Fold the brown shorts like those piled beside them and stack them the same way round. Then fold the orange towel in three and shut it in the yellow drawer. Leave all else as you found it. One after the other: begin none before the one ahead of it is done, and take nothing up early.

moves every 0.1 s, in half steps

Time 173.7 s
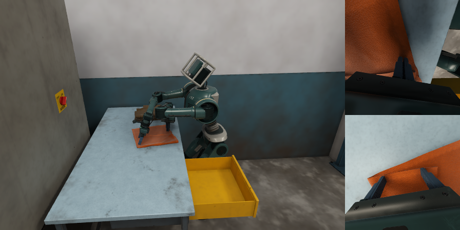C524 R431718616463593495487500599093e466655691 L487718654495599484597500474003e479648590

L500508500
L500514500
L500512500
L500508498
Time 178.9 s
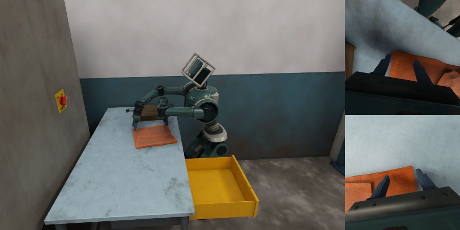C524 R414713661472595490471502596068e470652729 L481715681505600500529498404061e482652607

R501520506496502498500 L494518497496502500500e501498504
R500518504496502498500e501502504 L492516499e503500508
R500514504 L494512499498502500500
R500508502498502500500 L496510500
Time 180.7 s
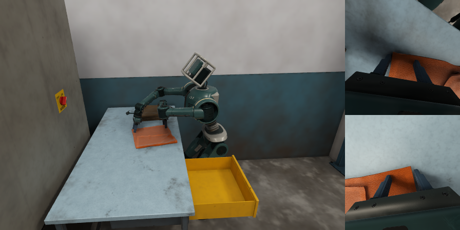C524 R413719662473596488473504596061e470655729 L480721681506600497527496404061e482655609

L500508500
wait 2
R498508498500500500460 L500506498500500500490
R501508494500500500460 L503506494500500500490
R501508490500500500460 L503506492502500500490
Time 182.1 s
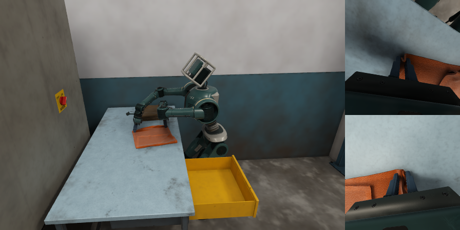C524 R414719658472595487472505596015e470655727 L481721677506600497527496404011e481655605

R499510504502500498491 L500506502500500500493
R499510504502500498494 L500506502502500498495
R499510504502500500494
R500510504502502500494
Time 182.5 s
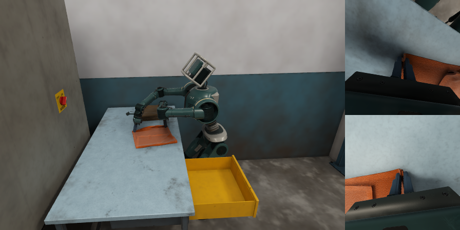C524 R414719658473595487472505596008e470655727 L481721677506600498527496404007e481655605

hold
hold
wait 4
R500498500 L500494496502500500500
R502484496506500499500 L503478492504500500500
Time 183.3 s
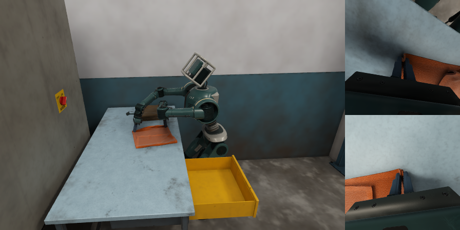C524 R414719658473595488473504596008e470655727 L481720677506600498527496404007e481655604

R504468486508500501500 L504462484508500501500
R505456478510500503500 L505450476510500503500
R505454472510500503500 L508452471510502503500
R508456471508500503500 L510454469510502501500
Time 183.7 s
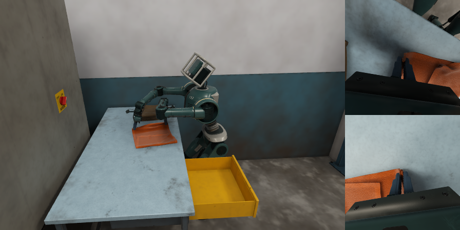C524 R415711654471596494473498596008e468650722 L482711672504600504527503404007e479650595

R508456467507500505500 L510456465510500501500
R511458463509500507500 L509460459512500501500
R511466457509500505500 L512466455512500501500
R512474455509498505500 L512472451512500501500
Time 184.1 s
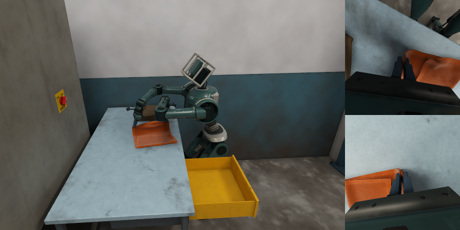C524 R418702646467595500473491596008e466645714 L485702664503599513527512404007e479647582

R514484455509498507500 L512484451512500503500e509494429
R514492455509500507500 L512494451514500504500e514498423
R512498453511500507500 L515498447516500502500
R512500451511498507500 L515498445516500502500
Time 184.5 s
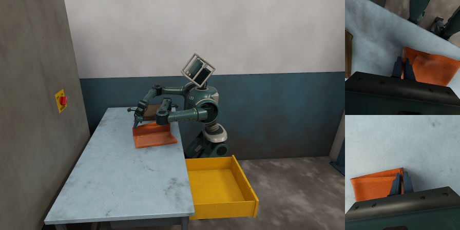C524 R421699636463593507473482595007e465643703 L488699652500597524526523406007e482648565

R514498451511498507500 L515498447516500504500
R514500451511500509500 L514502449516500504500
R514510453511498509500 L514510451516500502500
R511520457511498507500 L514520451516502502500
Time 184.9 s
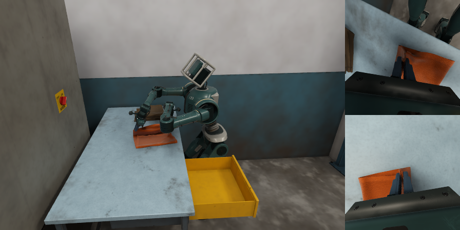C524 R424700625457589514473473593007e465643690 L491700641498594535526535410007e490652547

R511530459511498507500 L512528453514502504500
R513532459509498507500 L511534457514500504500
R513534461509498505500 L511536457514500502500
R511534463509498505500 L511534459512500501500
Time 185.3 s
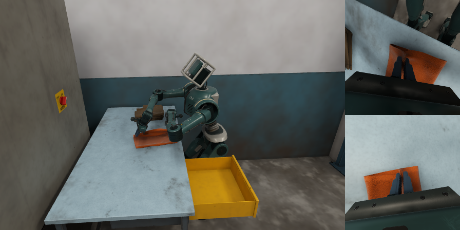C524 R426707616453586520474465590007e468647677 L494707631496589546524545414007e504658532

R508528471507500505500 L510526467510500501500
R506518481503500504500 L507518479506500501500
R503508490 L503510490
hold
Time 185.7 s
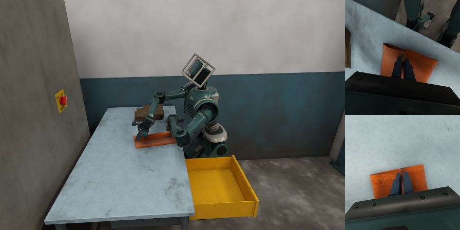C524 R428711611450584523475461588007e471650670 L495711626495586550524550416007e512661525

L500500500500500500500
hold
hold
hold
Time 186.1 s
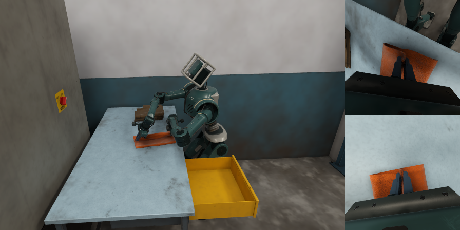C524 R428711611450584523475461588007e471650671 L495711626495586550524550417007e512661525

hold
hold
R500500500500500500540 L500500498500500500540
R500500496500500500540 L500500496502500500540
R501500492500500500540 L501498492502500500540
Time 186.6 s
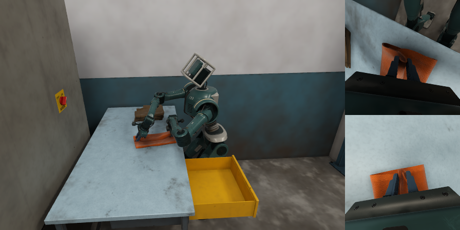C524 R428711611450584523475461588026e471650670 L495711626495586551524550417025e513661525

R503496488500500500540 L503496488500500500540
R506492485 L504492484
R506486483 L506488481
R504480480 L507482477
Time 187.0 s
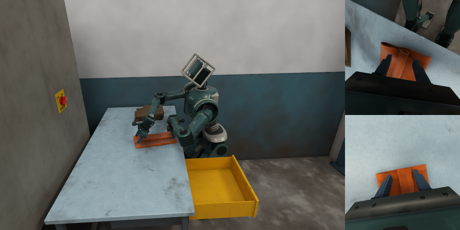C524 R429709607450584523475461588061e472649667 L497709622495586550524550417061e517659522

R504474480 L505476476
R504472482 L504472480
R504470482 L504470482
R504474486 L502474486
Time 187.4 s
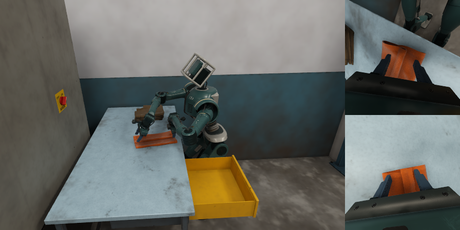C524 R430703604450584523475461588061e474646664 L498703617495586551524550417061e522655518

R503480492 L501482490e508482497
R500490496 L499490496500502500500
hold
hold
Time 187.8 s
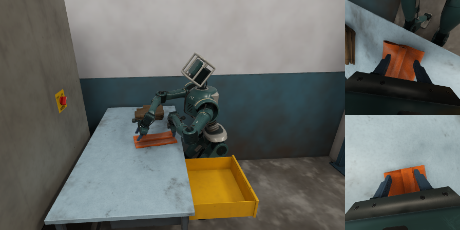C524 R430701603450584523475461588061e475645663 L497701617495586551523550417061e523653518

hold
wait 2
R502502518496500498460 L492502515492498501460
R505504539491500495460 L482504532484496502460
R507506555485502490460 L470508547477496503460
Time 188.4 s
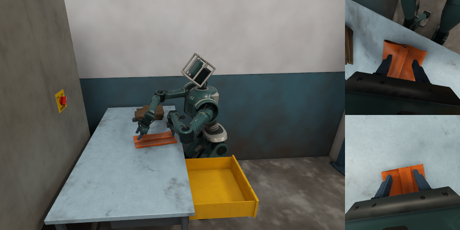C524 R430701607451585520474464590053e471644669 L496701620494589545524545414050e515653522

R509508560483502490460 L465510550473496505460
R509512558483502490463 L466514546469494504465
R508516549481502488500 L469518540469494504500
R508520535481502488500 L474522527471496504500
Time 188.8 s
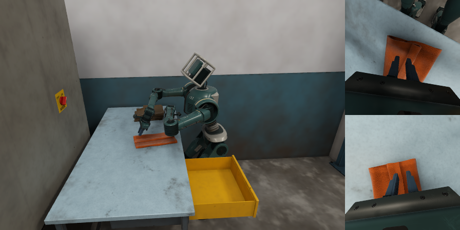C524 R432704619459591509473479594017e466645688 L488704630490597524526526407014e494651541

R507524523481502490500 L478526515471496506500
R508538515481502488500 L483540508471498506500
R507550511481500488500 L485550504471498504500
R505550507485500492500 L490548501477498503500
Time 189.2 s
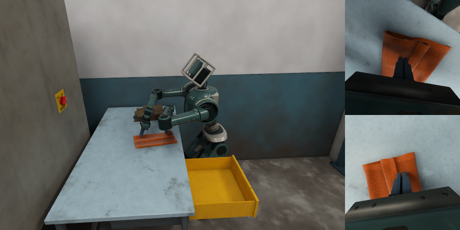C524 R434712623467594496473495596003e465652699 L484713632486599502528506404002e485650557

R504536502491500495500 L494536499486500502500
R502518498 L500520500494500501500
L500506500
R500500500500500500497
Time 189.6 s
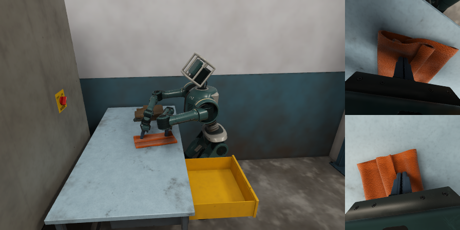C524 R434717623469595492472499596003e465655701 L483718632485599495528500404002e484652561

R500500500
R500500500500500500505
R500500500500500500506
hold
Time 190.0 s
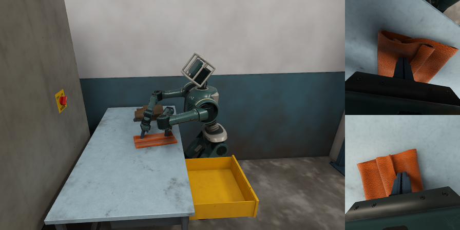C524 R434716623469595492473500596004e465655701 L483717632485599496528500404002e484652561

hold
hold
R503500494 L501500494
R504500486 L504500486
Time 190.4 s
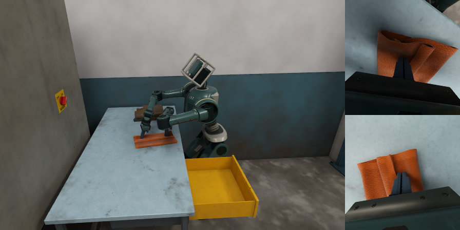C524 R434716622469595492473500596002e465655701 L483717631485599496528500404002e484652560

R505500478 L504500480
R507500475 L505500478
R509500473 L507500477500502500500
R507500473 L507500475
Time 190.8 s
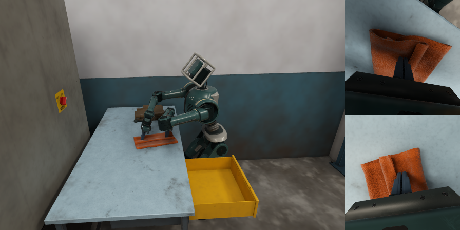C524 R436716617469595492473499596002e465655696 L485717626485599496527500404002e486652556

R507500473498500500500 L505500474
R507500475 L505500476e511492479
R505500478 L504498482e508492483
R504500486 L503500488e505494493
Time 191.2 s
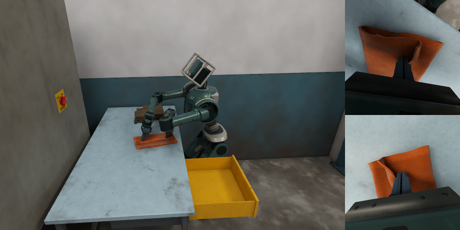C524 R437716612469595491473500596002e466656691 L486717622485599496527500404002e488650551

L501500492e504500497
R500500498 Le502502498
hold
hold
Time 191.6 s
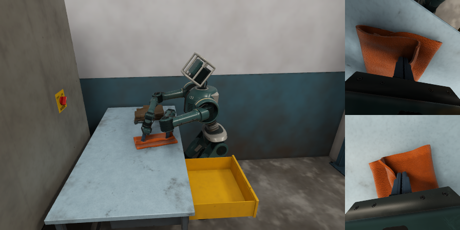C524 R437716611469595491473500596002e466656690 L486717621485599496527500404002e489650550

hold
hold
hold
hold
hold
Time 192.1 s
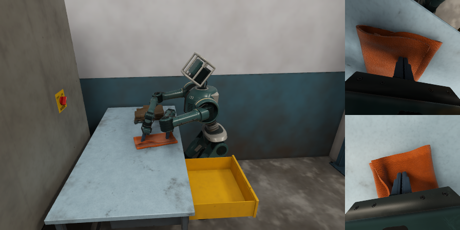C524 R437716611469595491473500596002e466655690 L486717621485599496527500404002e489650550

hold
hold
hold
R501496494 L500496496
R503492488 L503492488
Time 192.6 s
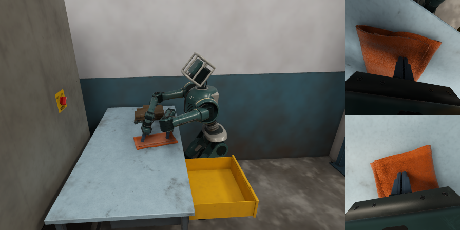C524 R437716610469595491473500596002e466655689 L486717621485599496527500404002e489650550

R507490479500500502500 L504490482
R507490473 L505492478
R508492469500500502500 L507494475
R508496469 L507496473
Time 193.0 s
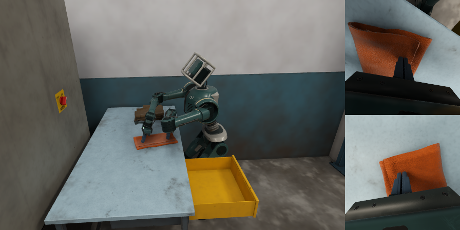C524 R439714604468594491472500596002e467655684 L488715616485599496527500404002e492649545

R508496471500500502500 L505494474
R507494475500500504500 L505492478
R506484481 L504486482
R504478486 L504478486498500500500
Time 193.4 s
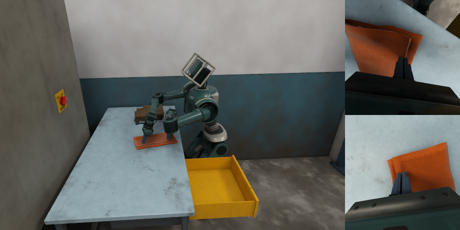C524 R441712600466594491473500596002e468654679 L489712611485599496527500404002e495647540

R503476490498500502500 L503476490
R503482494 L501482494
R500492498 L500490498
L500496500
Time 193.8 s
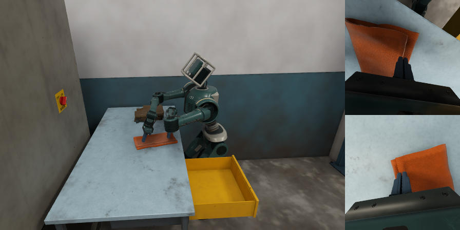C524 R441709598466593490473500596002e468652678 L489709610485599495527500404002e496645538

hold
hold
R495500511500500500540 L502500514500500500540
R489498521500500500540 L504500531502500498540
R482498530500500500540 L507500543502500496540
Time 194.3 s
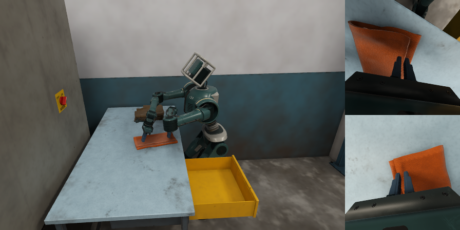C524 R440708601466593490473500596014e467652681 L489709613485599496527500404013e494645541

R480498534502500498540 L508500549503498494540
R482500532502500498540 L506500547501498494540
R484500528500500500540 L505500541501500494540
R487500523500498500540 L504500531503500494540e485498526
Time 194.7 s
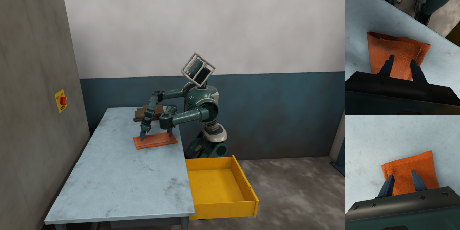C524 R436708608466594490473500596050e466652687 L491709623490599496528499404049e488646551

R490504515500498498535 L503504521503500494536
R491516511 L502518514502500496500
R491528509 L499532510502500496500
R495532505 L497534506502500496500
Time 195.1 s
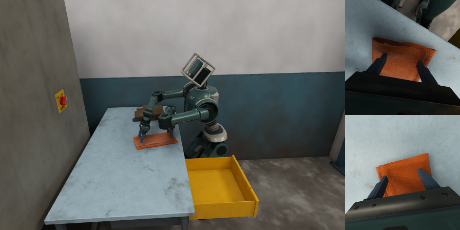C524 R434711610467594490472500596085e466653689 L491713627493600498528500404084e486649554

R498526502 L498528504500500496500
R500514500 L500514502
L500504500
hold
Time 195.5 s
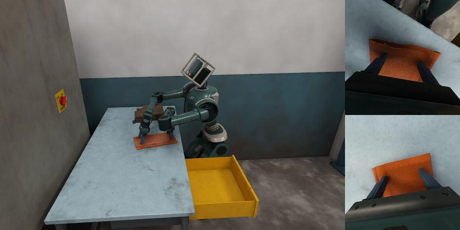C524 R434715611467594490472500596085e466655689 L491716627495600498528500404085e486651554

hold
L500502500
R498506500 L500508500
R498512500 L500514500
R498512500 L500512500
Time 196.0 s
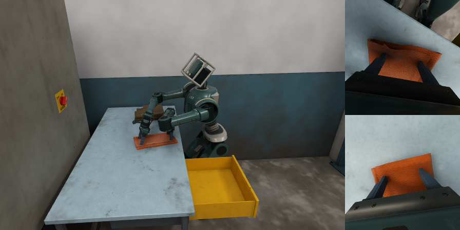C524 R433716611467594490472500596085e466656689 L491718627495600498528500404085e486652554

R498510500 L500508500
R496508500 L500506500
R496508500
hold
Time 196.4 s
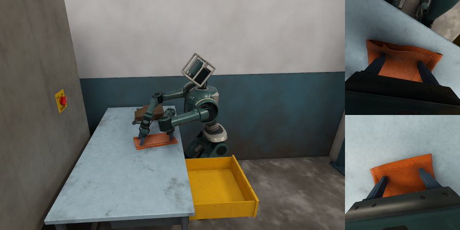C524 R433717610467594490472500596085e466657689 L491719627495600498528500404085e486652554

hold
R498506500
L500506500
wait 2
R498506500500500500490 L500504500500500500490
R498506500500500500490 L500504500500500500490
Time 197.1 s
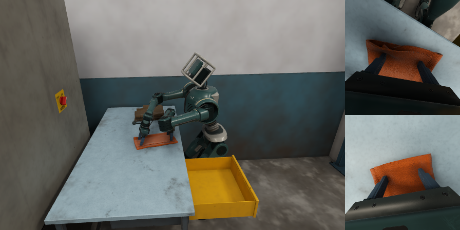C524 R433718610467594491472500596077e466657689 L491719627494600498528500404080e486652554

R498506500500500500490 L500506500500500500490
R498506500500500500490 L500504500500500498490
R500506500500500500490 L500504500500500498490
R500506500500500500490 L500506498500500500490
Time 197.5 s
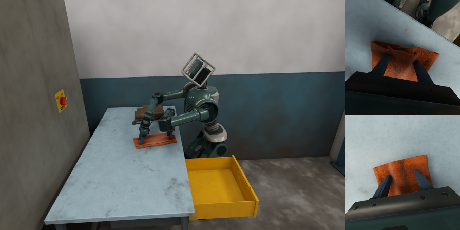C524 R433718610467594491472500596059e466657688 L491719627495600499528500404062e486652554

R498508500500500500490 L500504498500500500490
R498506500500500500490 L500504498500500500490
R500506500500500500490 L500506500500500500490
R500508500500500498490 L500506500500500498490
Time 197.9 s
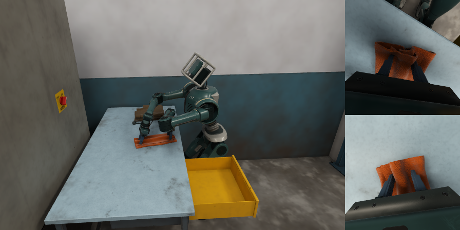C524 R433718610466594491472500596041e466657688 L491719627494600499528501404044e487652554

R500508502500500498490 L500504500498500498490
R500506500500500500490 L500504498498500500490
R498506500500500500490 L500506498500500500490
R500508500500500500490 L502506498500500500490
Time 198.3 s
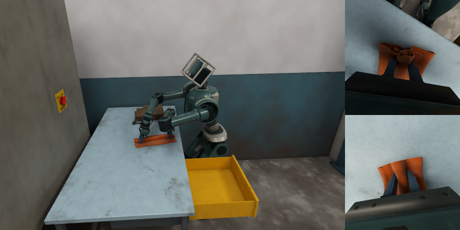C524 R433718610466594491472500596028e466657688 L490719627494600499528501404031e487652554

R500508500500500500490 L502504498500500498490
R500506502500500498490 L502506498500500498490
R498506500500500498490 L500506498498500500490
R498508500500500500490 L502506498498500500490
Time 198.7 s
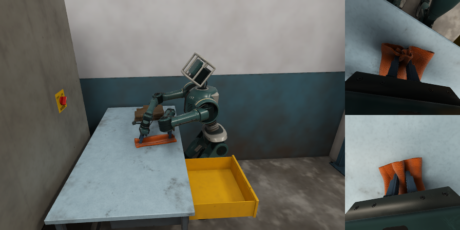C524 R433718610467594491472500596018e466657688 L490719627494600499529500404018e487652554

R498508500500500500491 L502506498500500498490
R498506500500500500491 L502506498500502498491
R500506500500500500491 L502506498498502498491
R498508500500500500491 L502504498498500498491
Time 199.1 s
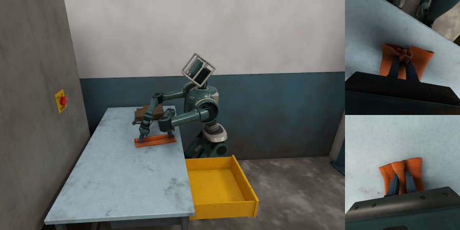C524 R433718610467594491472499596017e466657688 L490719627494600499528500404017e487652554

hold
R498506502 L502506498
hold
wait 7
R500496500 L502494498
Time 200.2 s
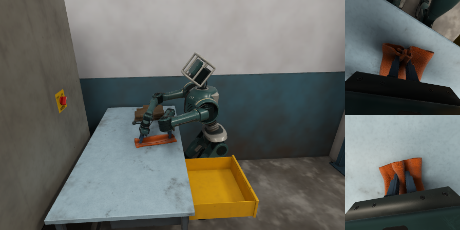C524 R433717610467594491472499596017e466657688 L490719627494600499528500404017e487652554

R500482500 L502482498
R498468500 L502468500500500500500
R498456500 L500456500
R500450500 L500452500
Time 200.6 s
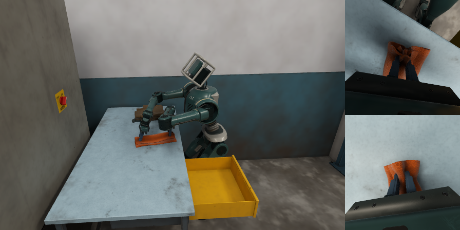C524 R433711610467594491472499596016e466653689 L491712627494600499528500404017e487649554

R500450502 L500452500
R500452500 L500452500
R500454500 L498454500
R500462500 L498464500
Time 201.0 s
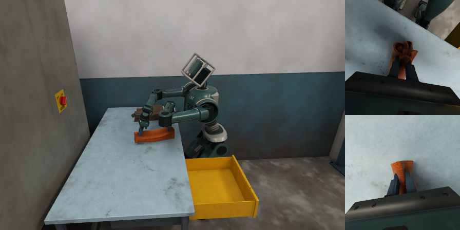C524 R433701610467594491472499596016e465648689 L490702627494600499528500404017e487643553

R500474500 L500476498
R500488500 L500488500
hold
L500500500
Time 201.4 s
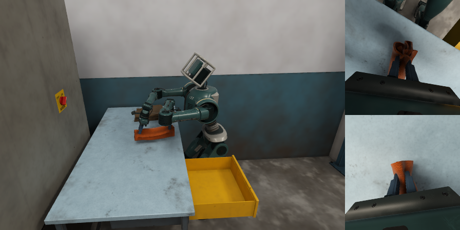C524 R433697611467594491472499596016e465646689 L490698627495600499528500404017e487641553

hold
hold
hold
R500502500
